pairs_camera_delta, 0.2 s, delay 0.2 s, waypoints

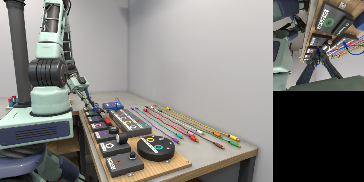R -234 82 842, 57 77 -29, 56 -10 83, 11. Base. Camera 309, 1 -99 -17

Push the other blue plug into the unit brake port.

position x=+1 y=+9 z=+1 rotation rx=+0.3 ry=+0.0 rz=+0.4 grip=-11 | base forward=+0 left=+0 turn_left=+0.0
